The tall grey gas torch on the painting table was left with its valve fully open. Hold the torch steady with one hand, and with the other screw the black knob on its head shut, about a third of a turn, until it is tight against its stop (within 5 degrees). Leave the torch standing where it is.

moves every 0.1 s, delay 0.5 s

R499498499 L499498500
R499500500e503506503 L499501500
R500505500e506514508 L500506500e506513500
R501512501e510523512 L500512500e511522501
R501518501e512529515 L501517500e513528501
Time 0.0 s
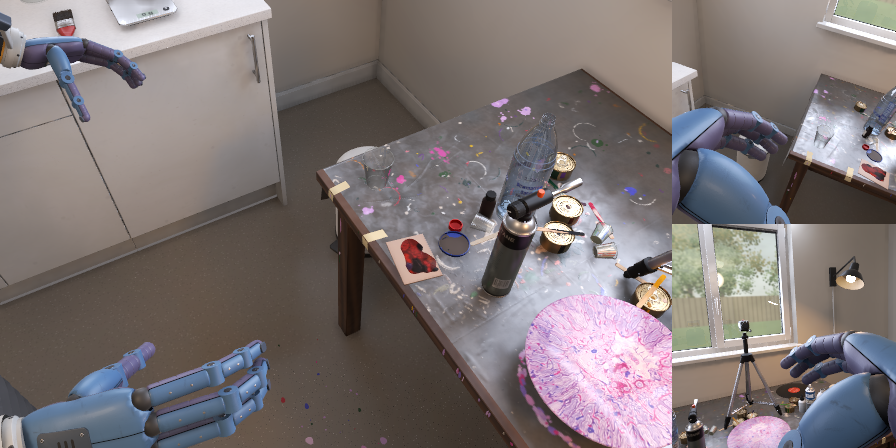C551 R466623308547550573587458474116t515473639i523611642m506611642r489611637e444688185 L400656446569561462459489409116t515527639i523389642m506389642r489389637e276698502

R500522501e513534516 L500521500e513532502
R500524500500500500500e512535514 L500523500500500500500e511534502
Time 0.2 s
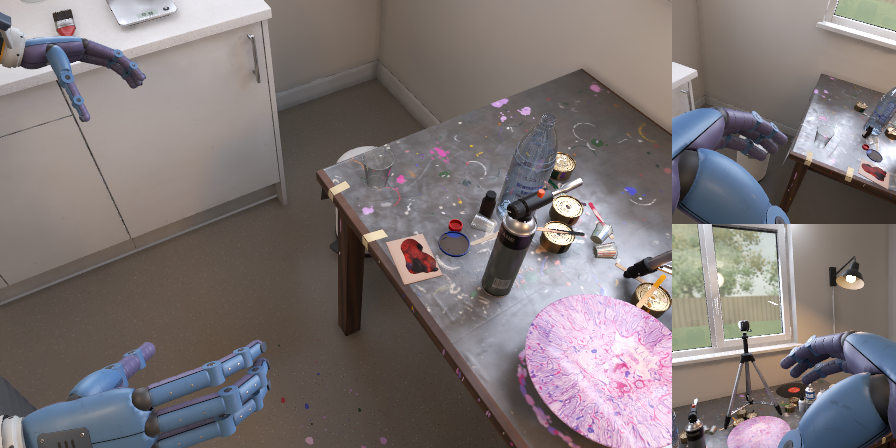C551 R466623308547550573587458473116t515473639i523611642m506611642r489611637e444688186 L400656446569561462459489409116t515527639i523389642m506389642r489389637e276698502

R499528500e511538513 L499529499e509536502
R499526499500500500500e511536513 L499527499e509535502
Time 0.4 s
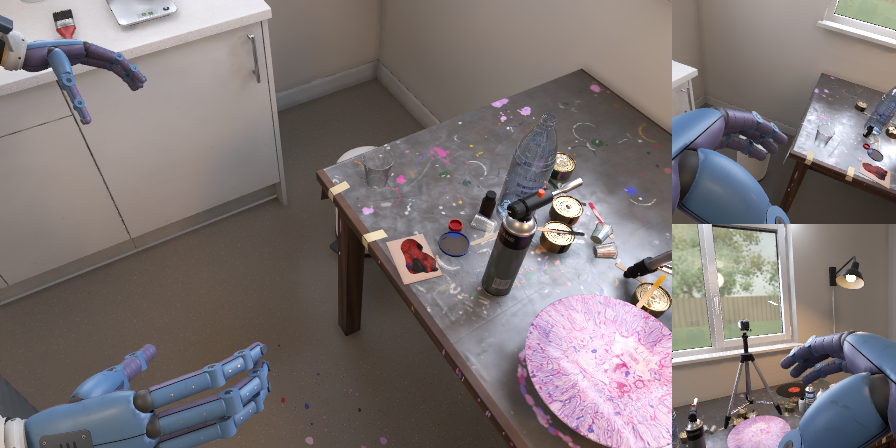C551 R466625308547550573587458473116t515473639i523611642m506611642r489611637e445690187 L400658446569561462459489409116t515527639i523389642m506389642r489389637e277700502

R499522499e511532513 L499523500e511532502
R499521500e512531513 L499521500499500500500e512531502
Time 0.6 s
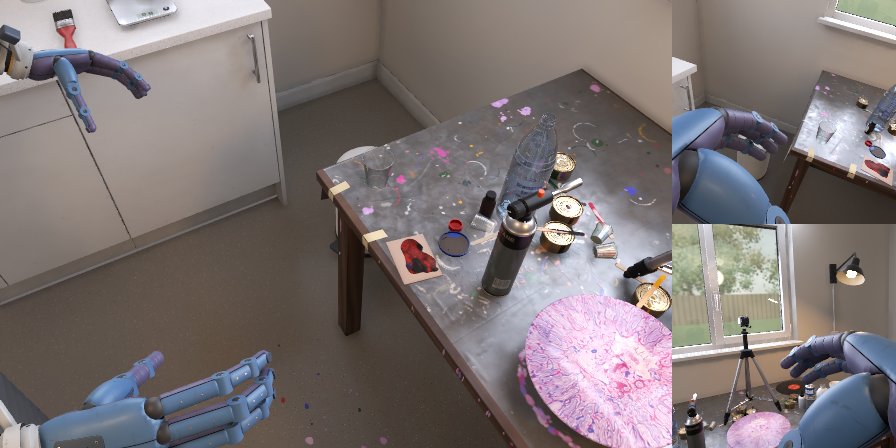C551 R467630308546550573587458474116t515473639i523611642m506611642r489611637e447696189 L401663446569562462459489409116t515527639i523389642m506389642r489389637e279706503

R499522500e512531513 L499522500e512531503
R499522500e512530513 L499521500e512530503
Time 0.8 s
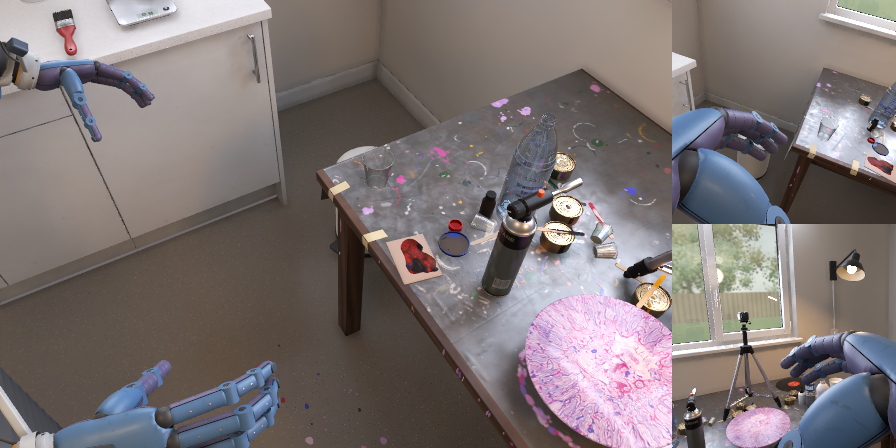C551 R467636308546551573587458474116t515473639i523611642m506611642r489612637e449704192 L401669447569562462459489409116t515527639i523389642m506389642r489389637e281713503

R499521499500500501500e512529513 L499520499e513529503
R499521499e512530513 L499522499e512531503
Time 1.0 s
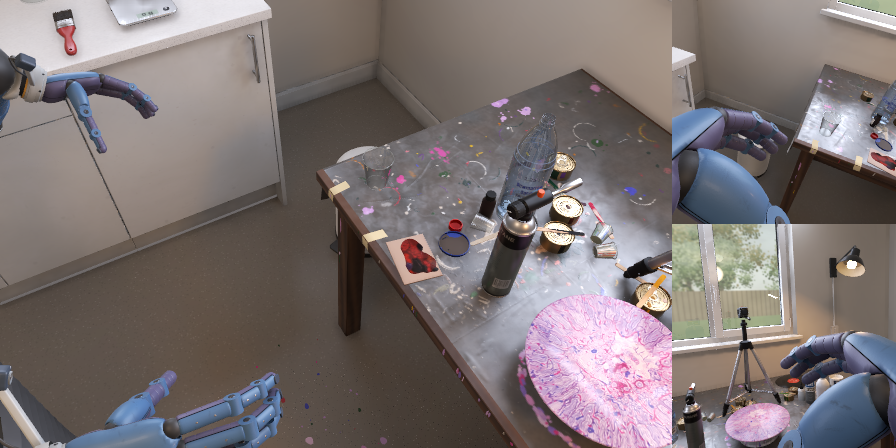C551 R467642308546551573587458474116t515473639i523611642m506611642r489612637e452711194 L401676447569562462459489409116t515527639i523389642m506389642r489389637e283720504

R499521500e511530513 L499522499e512530503
R499520500e511528512 L499520499e512529503
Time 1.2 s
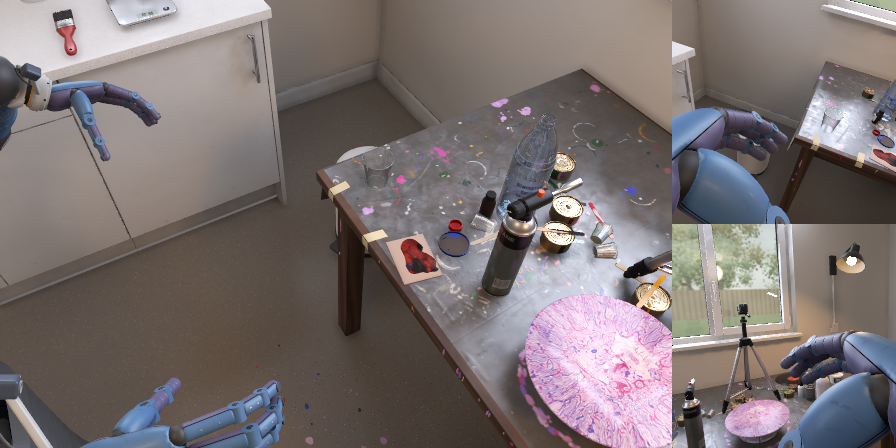C551 R467649309546551573587458474116t515473639i523611642m506611642r489612637e455721198 L401682447569562461460488409116t515527639i523389642m506389642r489389637e286730504

R498519499e511528512 L499519499e513528503
R498520499e511528513 L499519499e512528503
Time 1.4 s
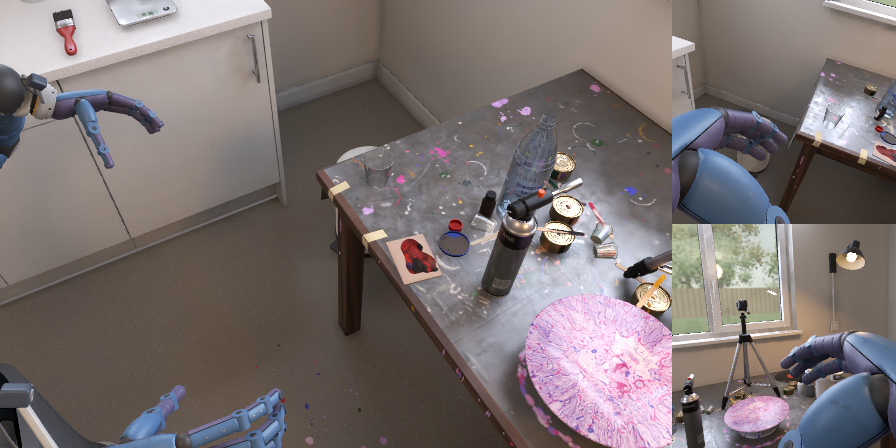C551 R467654309546551573587459474116t515473639i523611642m506611642r489612637e458727201 L401687447569562461460488409116t515527639i523389642m506389642r489389637e288736505

R499518499e511527513 L499518499e512527503
R498516499500500499500e511525512 L498517499e511526503
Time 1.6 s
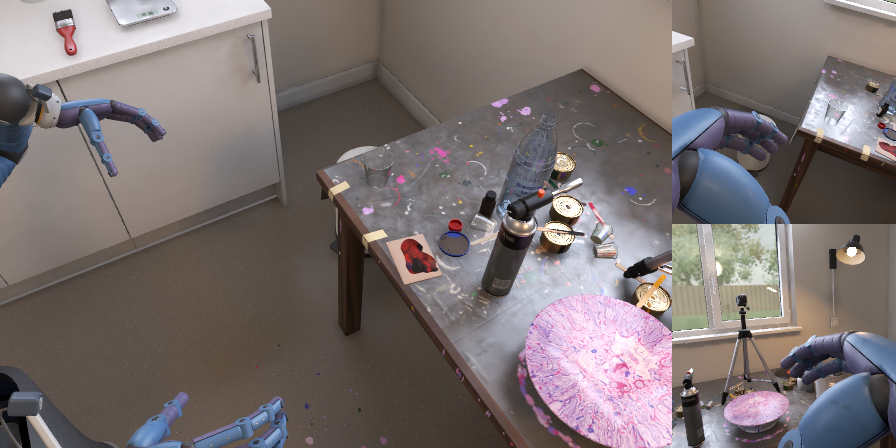C551 R467658309546551573587459474116t515473639i523611642m506611642r489612637e459730202 L401691447569562461460488409116t515527639i523389642m506389642r489389637e289739506

R497517499e511526512 L498517499e511526503
R497516499e511524513 L498515499e512524503
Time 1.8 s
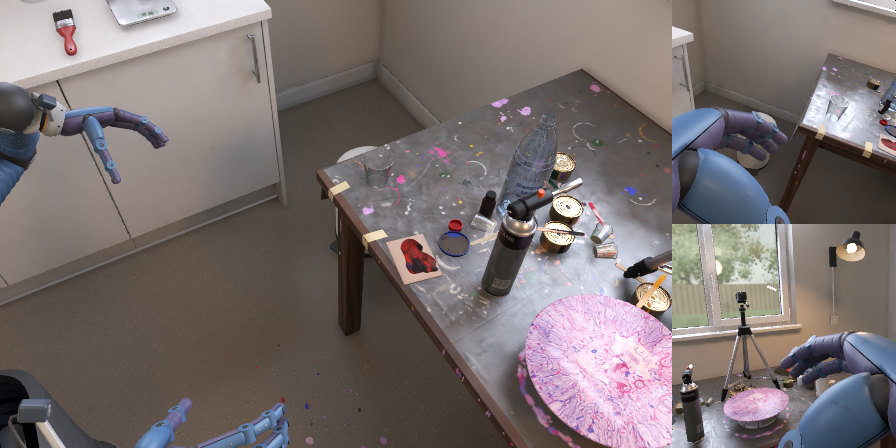C551 R467662309546551573587459474116t515473639i523611642m506611642r489612637e462736205 L401695447569562461460488409116t515527639i523389642m506389642r489389637e292745506

R497510498e512519514 L497510499501500500500e514520504
R496504498500500499500e511514514 L497504499501500499500e514515503
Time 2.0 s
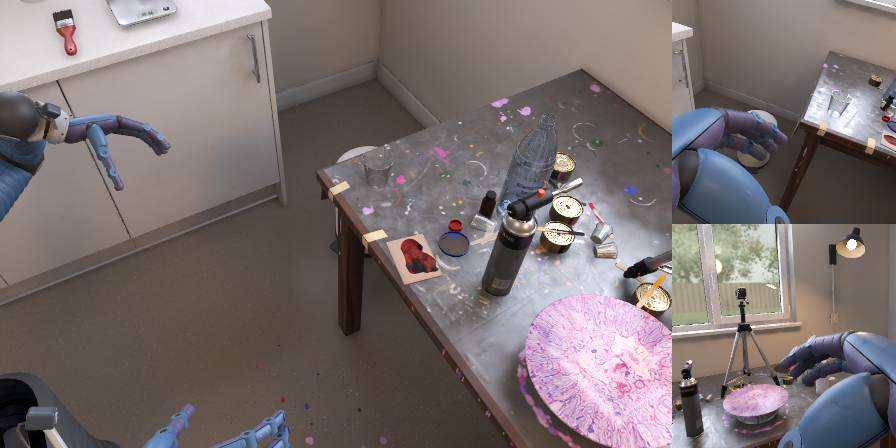C551 R467667309546551573587459474116t515473639i523611642m506611642r489612637e464741207 L401700447569562461460488409116t515527639i523389642m506389642r489389637e294751507

R496499498e508508511 L497498498
R497497499501500499500e502505504
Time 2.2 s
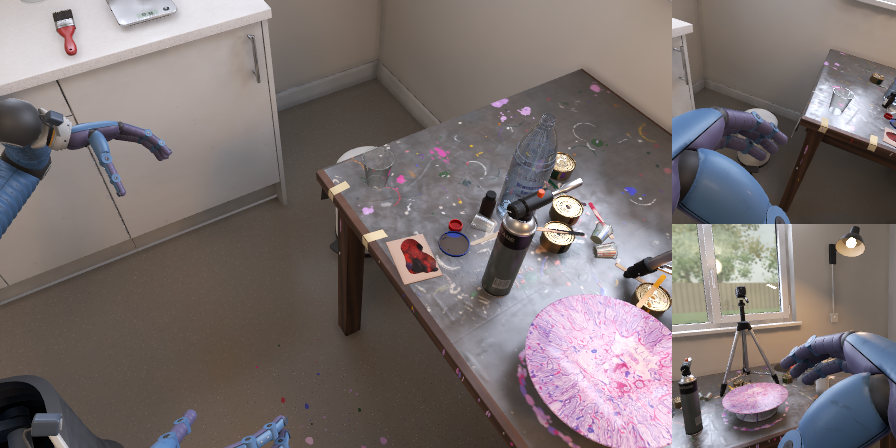C551 R467672308546551573587459474116t515473639i523611642m506611642r489612637e468748211 L401705446569562461460488409116t515527639i523389642m506389642r489389637e298758508

R498498499
hold
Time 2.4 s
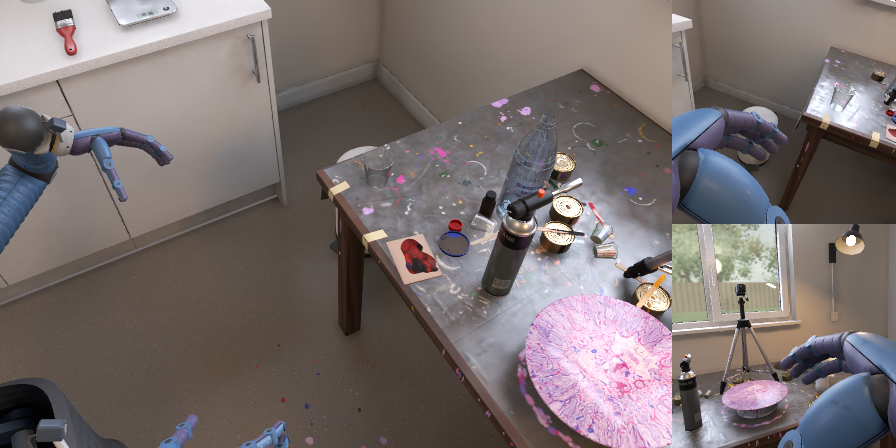C551 R467674308546551572587459473116t515473639i523611642m506611642r489612637e469750213 L401707446569562461460488409116t515527639i523389642m506389642r489389637e299761508

hold
R506502507500501499500t500502501i500498500m500498500r500498500e496503491 L512501500500501499500e496500500
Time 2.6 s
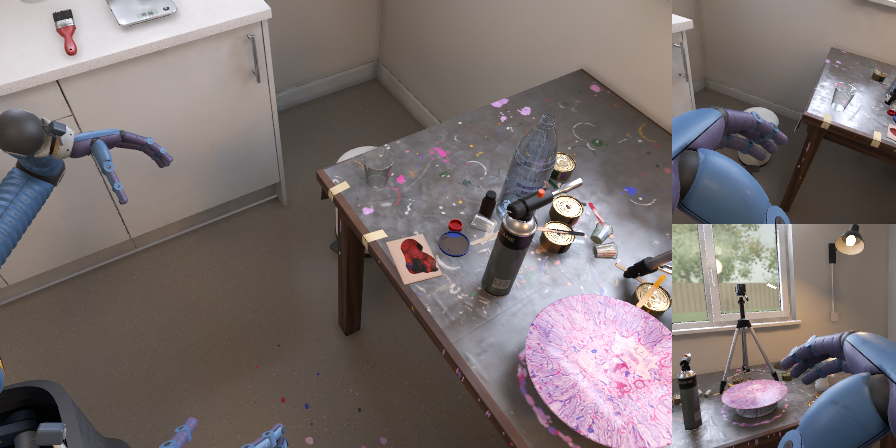C551 R466675308547551572587458474116t515473639i523611642m506611642r489612637e471752216 L400708446569561462460489409116t515527639i523389642m506389642r489389637e302764509

R511503514500501498500t500505502i500495500m500495500r500495500e492499483 L525501500499502498500e498497501
R517504521500502496500t500508502i500492500m500492500r500492500e490495479 L537502500498503497500e512504499
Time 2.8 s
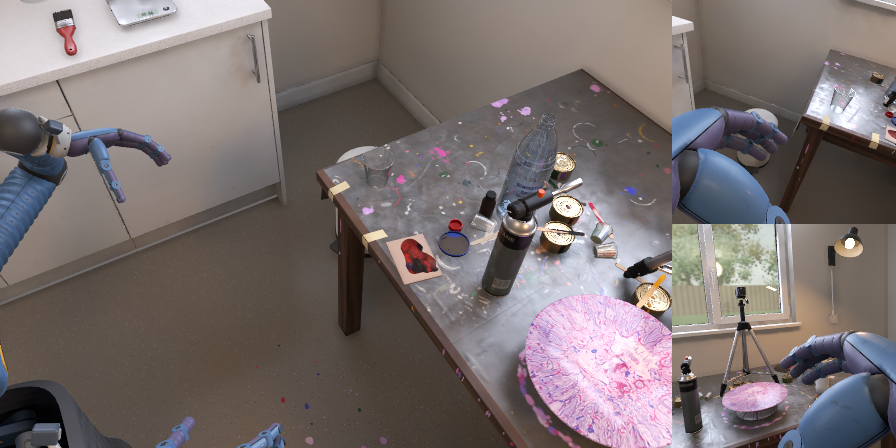C551 R465674307547550573586457473116t515473639i523611642m506611642r489612637e472752217 L400707446569561462460489409116t515527639i523389642m506389642r489389637e303763509

R522507526501503495500t500510502i500490500m500490500r500490500e494499489 L546504500498504496500
R525507530501503495500t500506502i500497500m500498500r500495500e503506506 L552504500498505496500
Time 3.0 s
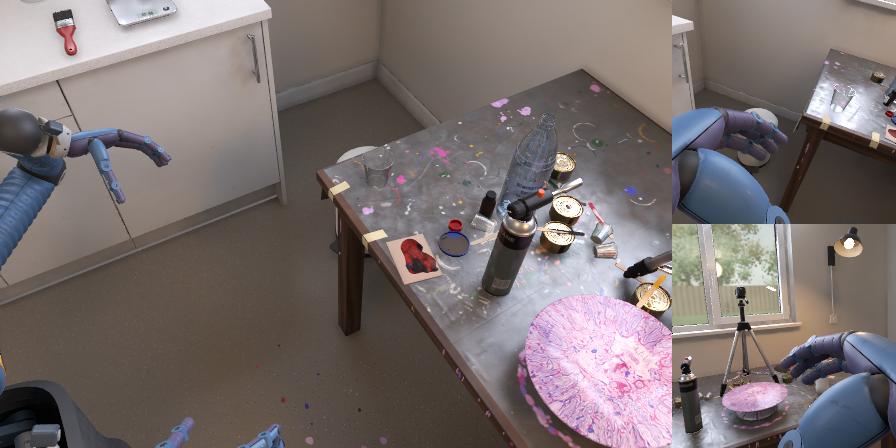C551 R466674308547550573587458473116t515473639i523611642m506611642r489612637e472753217 L400707446569561462460489409116t515527639i523389642m506389642r489389637e303764509

R526507532501503494500t500513503i500491501m500495500r500495500e508511518 L555504500498505495500
R526506532501504494500t500502500i500498500m500498500r500498500e510512522 L556504500497504495500
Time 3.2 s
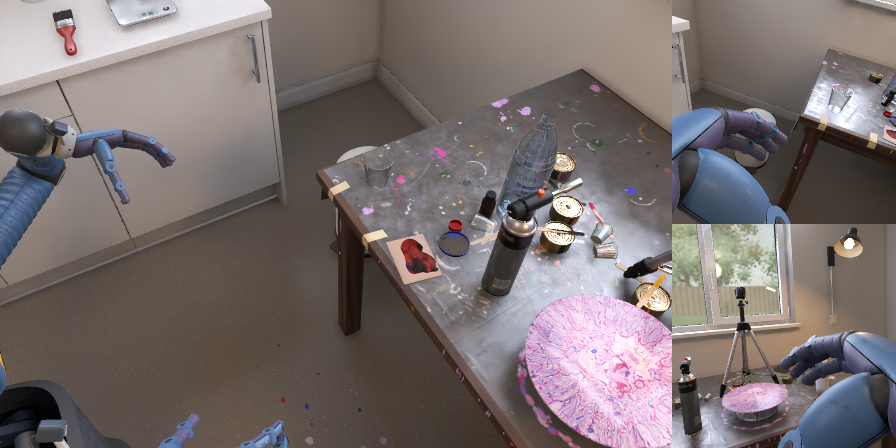C551 R468675310548549572586456472116t515475639i523608642m506609642r489609637e470751213 L405707446569560460458489410116t515527639i523389642m506389642r489389637e303762510

R525506531502504494500t500502500i500498500m500498500r500498500e509513522 L555503499497504495500
R525506531502504494500t500512501i499492500m500495500r500499500e509514523 L555503499498505495500
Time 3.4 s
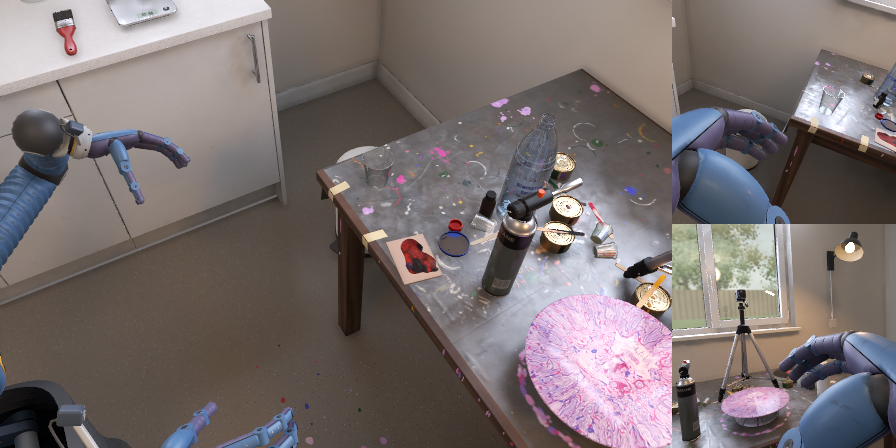C551 R473676316552547571583453470106t515481641i523602642m506603642r490603637e469750211 L415708446570558457455489411116t515527639i523389642m506389642r489389637e309764509

R526507532501503494500t500497499i500500499m500498500e508514523 L556504499498505495500
R527507532501503494500t500503500i500496500m500497500e508515523 L556504499497504495500
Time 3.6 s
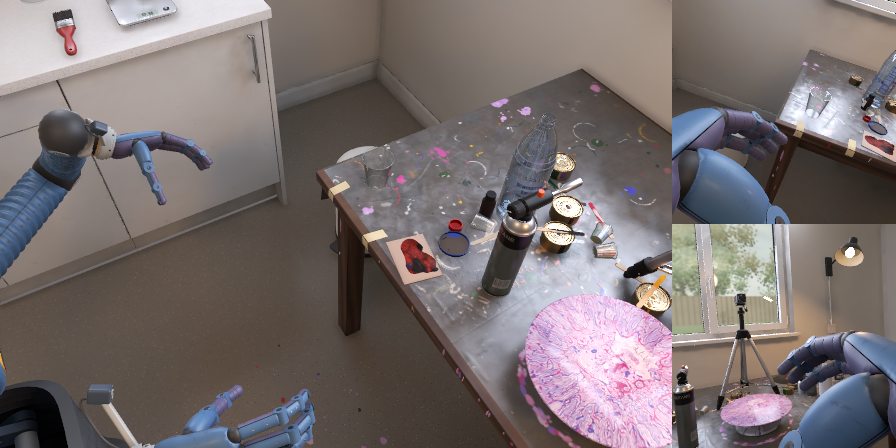C551 R477677321554546571582451469103t515484642i523601642m506602642r490601637e470751212 L423709446569556455452489413116t515527639i523389642m506389642r489388637e313765508

R526506531501504494500t500490498i501505500m500501500e509520529 L555504498497504494500
R526506531501504494500 L555504498497504494500
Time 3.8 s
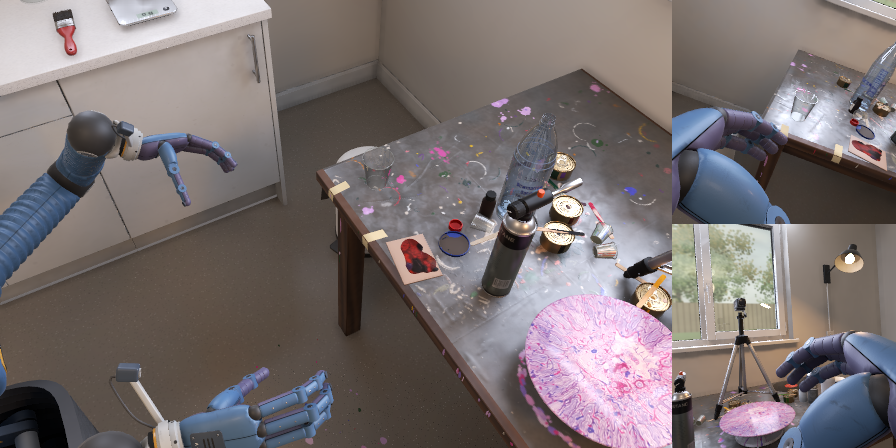C551 R484679328558543569579448466094t515489643i523597643m506599642r490599637e472752217 L436710445569553451449489415116t515527639i523389642m506389642r489388637e321769506

R526506532501504494500t500496498 L556503499497504495500
R527506531501504494500t500499498 L556504498498504495500
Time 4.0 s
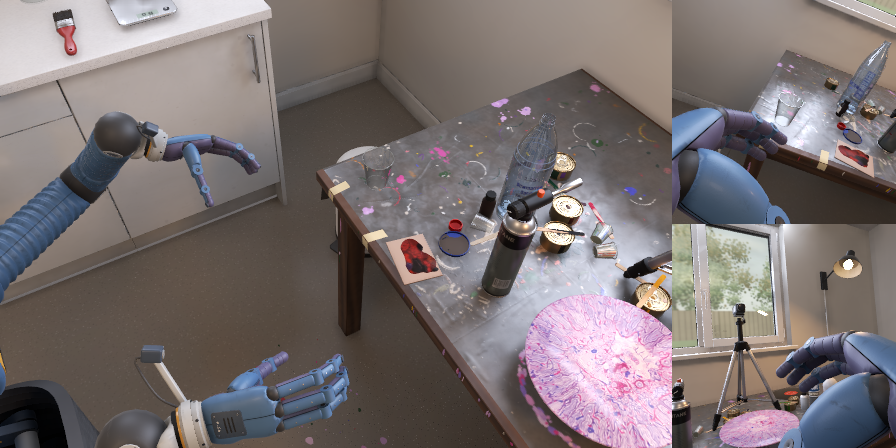C551 R489680334562540568575445464086t515494644i522593643m506597642r490599637e474754222 L448711445569550447445489417116t515527639i523389642m506389642r489388637e329771504

R527506531502503494500t500499499e504513523 L556505498498504495500
R527506531502503494500e503511522 L555505498497504495500
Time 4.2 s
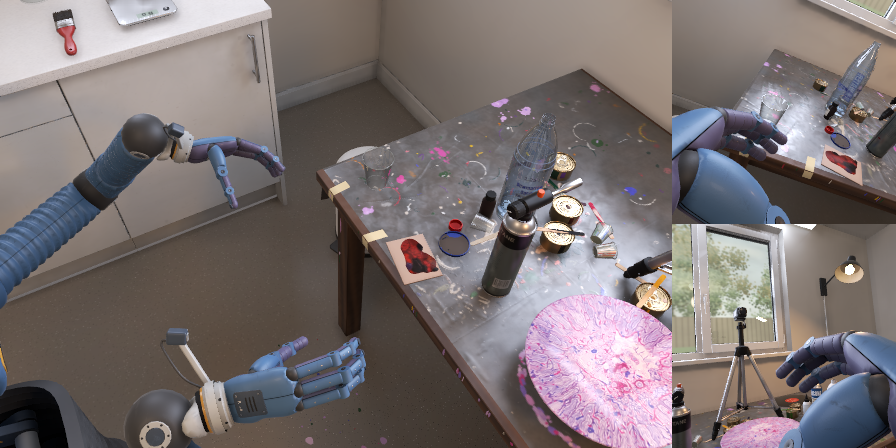C551 R496682341565537567572442462089t515490643i523594642m506596642r490598637e476757227 L460712444568547444442489419116t515527639i523389642m506389642r489388637e337774501

R527506531501504494500e504511523 L555505498497505495500
R527506531501504494500e503511525 L555504498497505495500e533504477
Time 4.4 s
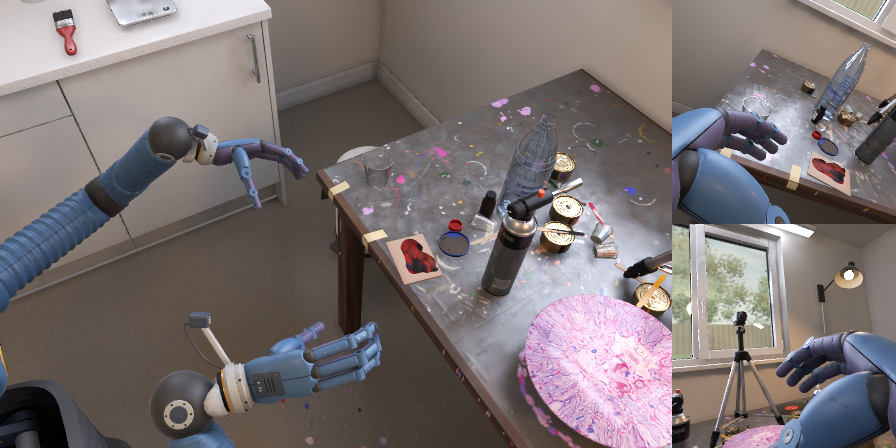C551 R503684350569533564567439459096t515486643i523597643m506597642r490598637e479761236 L475713444568542440438490422116t515527639i523389642m506389642r489388637e348778495

R527507532501504494500e503512525 L556506497497504495500e533503476
R527504531501503493500e502510526 L555504496498504494500
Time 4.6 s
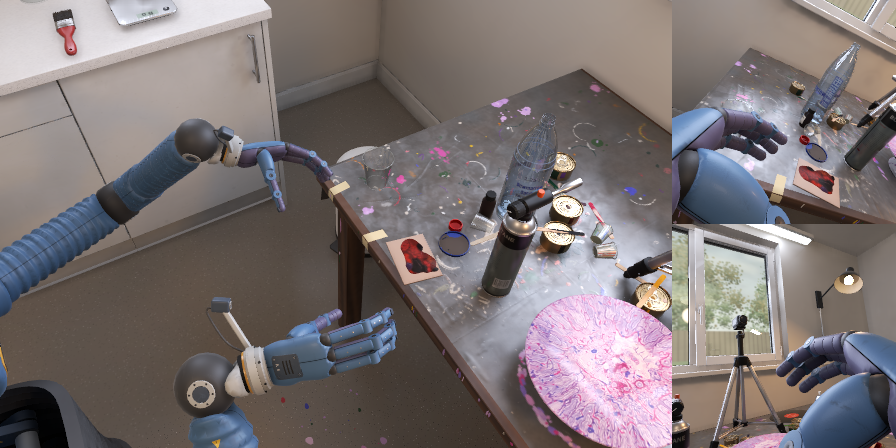C551 R508685354572530563565437457097t515485642i523597643m506597642r490598637e479763239 L484714443567540438435491424116t515527639i523389642m506389642r489388637e352779493

R527505530501503494500e502510526 L555506496498504495500
R528506530501504494500e501509527 L555506496497504495500
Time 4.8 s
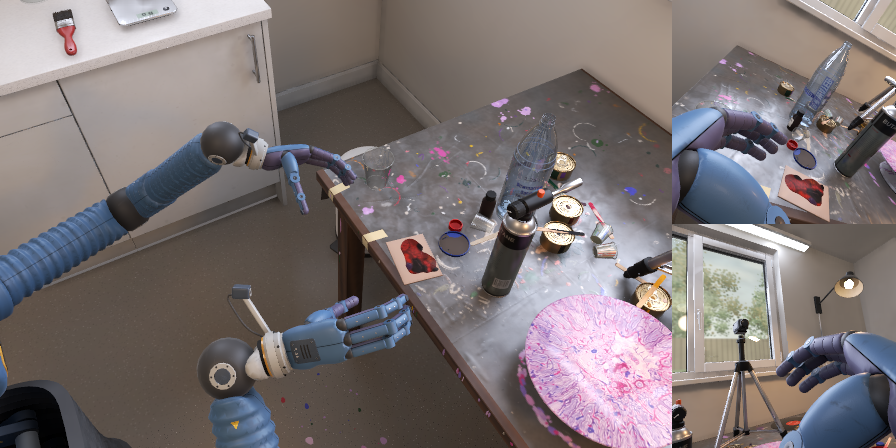C551 R514686361574527561561435455097t515485642i523597643m506597642r490598637e480764244 L496715442566537434432491427116t515527639i523389642m506389642r489388637e359780488

R528505530501504494500e501507528 L555505496497504495500
R528504530501503494500e500506527 L555506495497504495500
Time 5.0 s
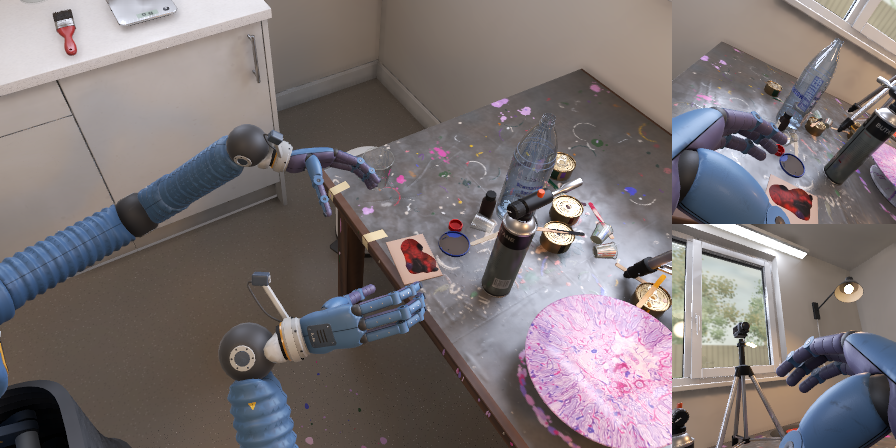C551 R521688368577523559557433453097t515485642i523597643m506597642r490598637e481766249 L508717442564534431429492430116t515527639i523389642m506389642r489388637e366780484

R529505530501503494500e500506528 L555509493497504495500
R530504529501504494500e500504529 L554509492497503495500
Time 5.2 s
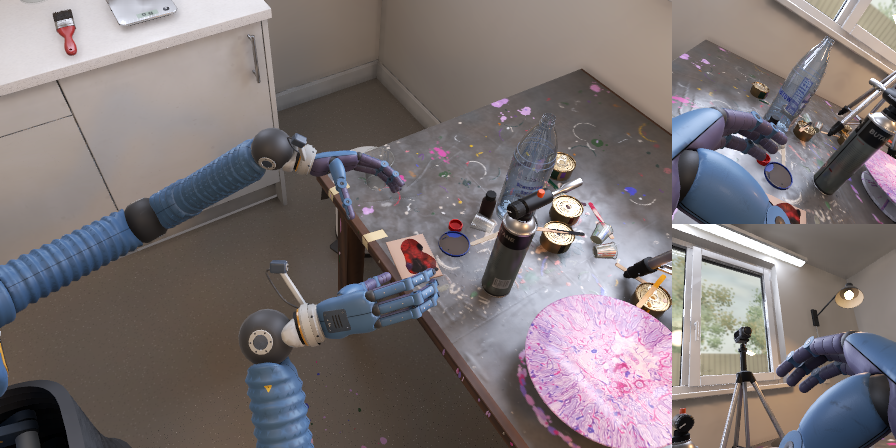C551 R527689374579519557552430451097t515485642i523597643m506597642r490598637e482767255 L520718440563530428426494433116t515527639i523389642m506389642r489388637e373780479

R530504528501504494500e499503530 L553510491497503495500
R528502526501503494500e499502529 L549511488497504496500
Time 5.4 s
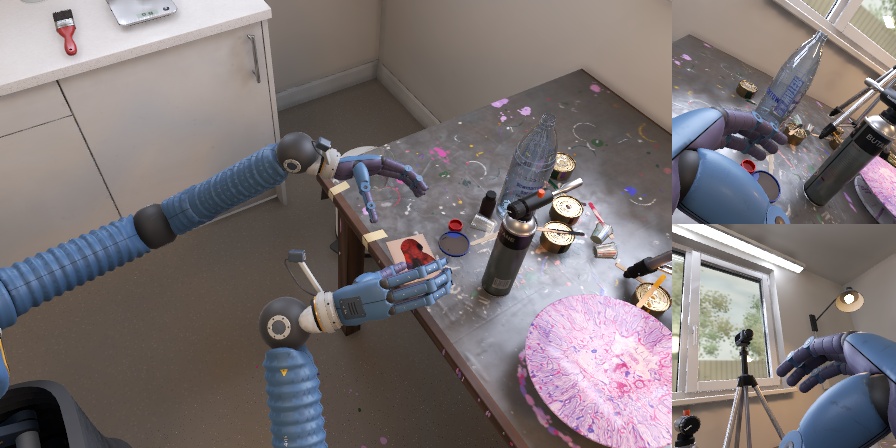C551 R535690382583515554547428449097t515485642i523597643m506597642r490598637e482768263 L535720439560526425423495437116t515527639i523389642m506389642r489388637e385777470

R526500523501503495500e498500526 L543511486498503496500
R521501517501502496500e498501521 L531512486498502497500
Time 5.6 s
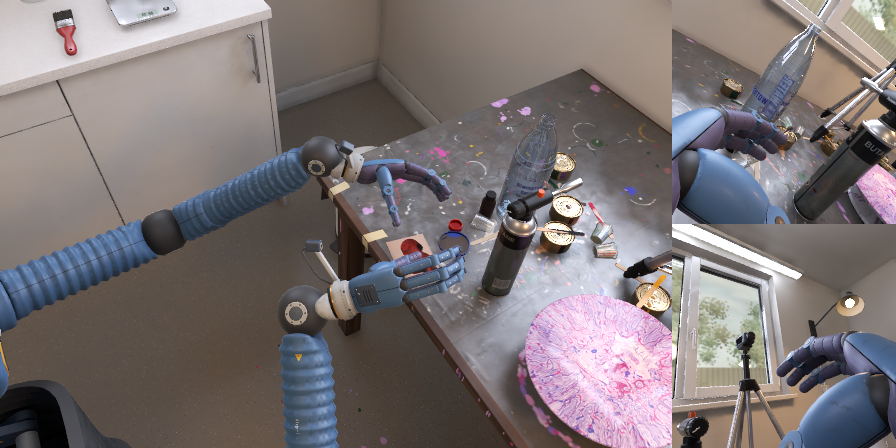C551 R540691387584512553544427448097t515485642i523597643m506597642r490598637e482769266 L544721438559523423421496439116t515527639i523389642m506389642r489388637e388776466

R514499511501502497500e498501515 L518509488499501498500
R506498506500501498500 L507504493
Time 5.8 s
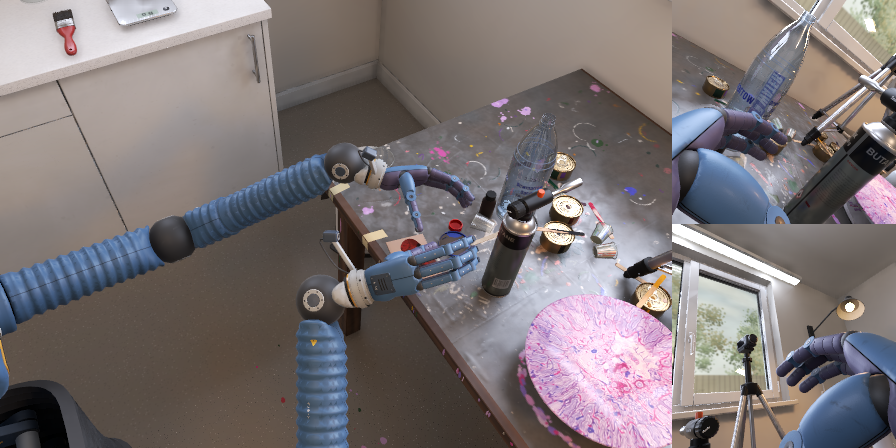C551 R547693393586508551539425446097t515485642i523597643m506597642r490598637e482769272 L556724436557520420419497441116t515527639i523389642m506389642r489388637e396773458

R501498503
L498498500
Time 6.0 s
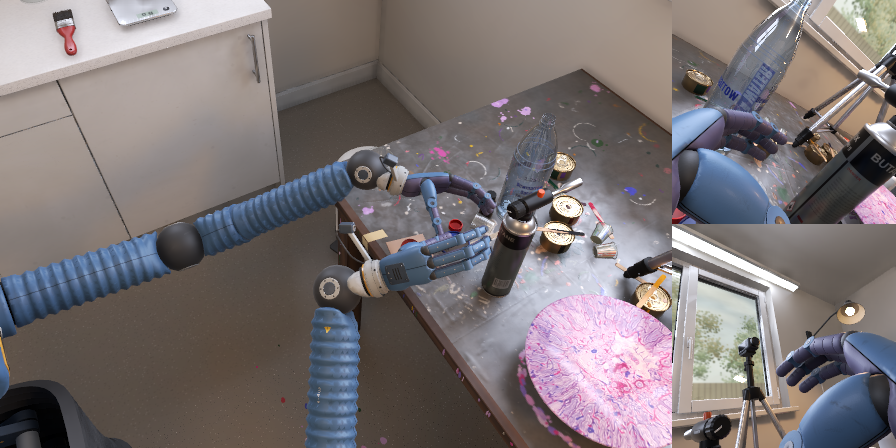C551 R555693399588504548534424445097t515485642i523597643m506597642r490598637e482768280 L568727432554516417416499445116t515527639i523389642m506389642r489388637e407765444

L497498500500500499500
hold
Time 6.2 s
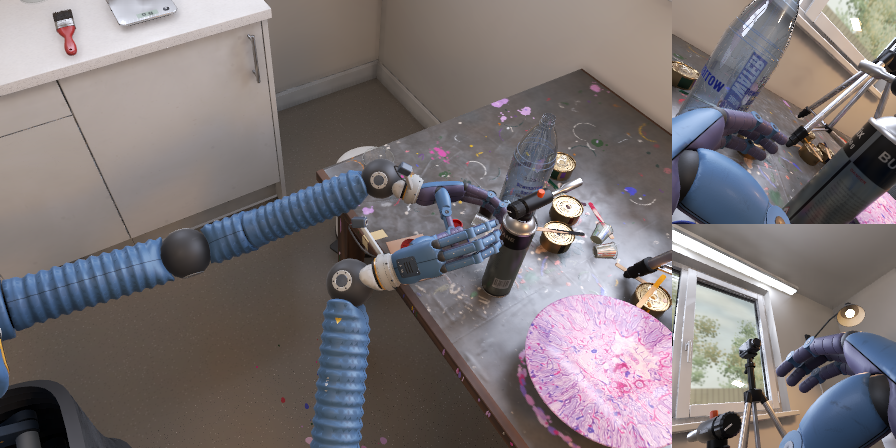C551 R559693402588501547531424444097t515485642i523597643m506597642r490598637e482768283 L573730429553515417416500446116t515527639i523389642m506389642r489388637e410763439

hold
L498497501
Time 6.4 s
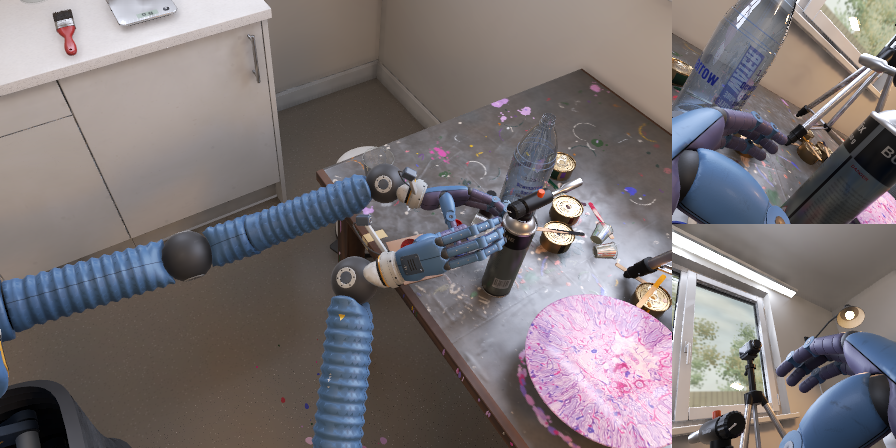C551 R559693402588501547531423444097t515485642i523597643m506597642r490598637e482767284 L574730429553515417416500446116t515527639i523389642m506389642r489388637e410762438

hold
R498497500
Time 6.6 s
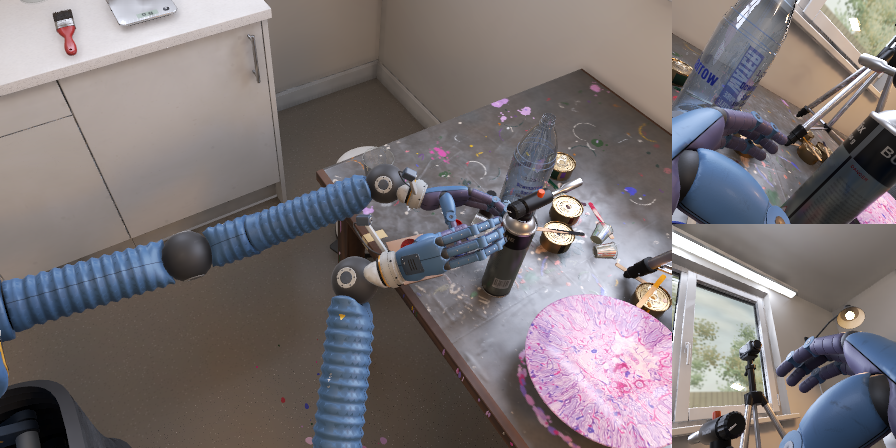C551 R559693402588501547531423444097t515485642i523597643m506597642r490598637e482767284 L574730428553515417416500446116t515527639i523389642m506389642r489388637e410762438

R497496500
hold
